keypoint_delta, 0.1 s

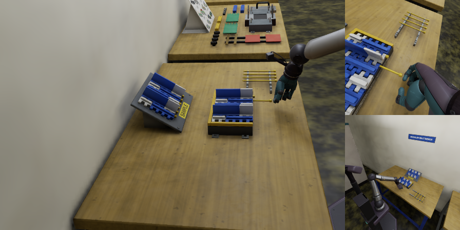R 356 722 1461, -38 88 -29, 17 37 91, 10, tips 17 29 106, 17 65 108, 6 44 74, -10 40 66, -21 39 60. Base. Camera 766, -3 45 89, 100 8 0

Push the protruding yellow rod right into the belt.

R470502504500497496501501505t500500499i499500500m500500500r500500499l501500500
